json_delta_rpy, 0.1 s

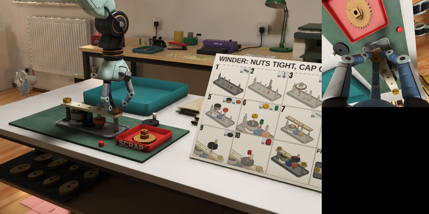R 490 -106 98, 0 1 -100, -57 82 1, 22, tips 0 -18 146, 17 10 146, -16 11 146. Base. Camera -369 -826 460, 80 52 -31, 54 -84 -1

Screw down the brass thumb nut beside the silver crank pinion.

{"arm": {"position": {"x": 0.0, "y": 0.0, "z": 0.4}, "rotation": {"roll": 0.1, "pitch": 0.2, "yaw": -12.7}, "grip": 0.05}}
